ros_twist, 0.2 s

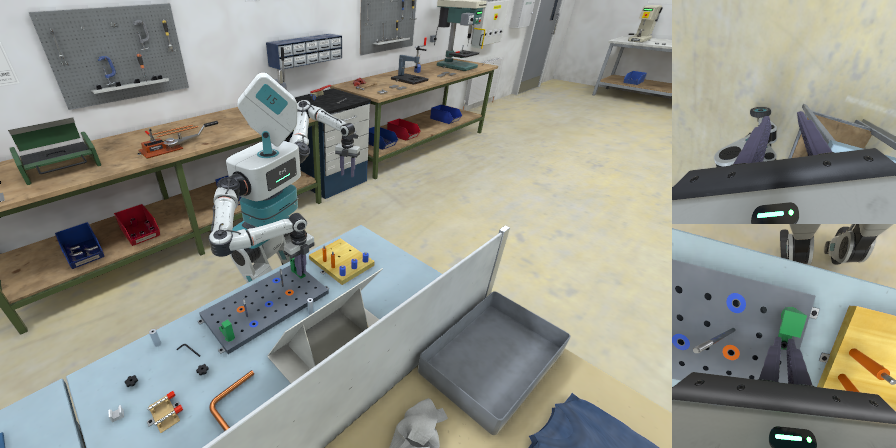R 401 -213 49, -1 -1 -100, 18 98 -1, 12. L 201 470 183, 0 0 -100, 98 17 0, 50. Base. Camera 1253 -1160 1147, -47 68 -56, 83 56 -2

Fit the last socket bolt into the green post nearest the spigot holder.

right_twist: {linear: {x: -0.002, y: 0.004, z: 0.000}, angular: {x: 0.01, y: -0.04, z: -2.08}}
right_gripper: {position: 0.000}
left_twist: {linear: {x: 0.000, y: 0.000, z: 0.000}, angular: {x: 0.00, y: 0.00, z: 0.00}}
left_gripper: {position: 0.050}
cmd_vel: {linear: {x: 0.000, y: 0.000}, angular: {z: 0.00}}
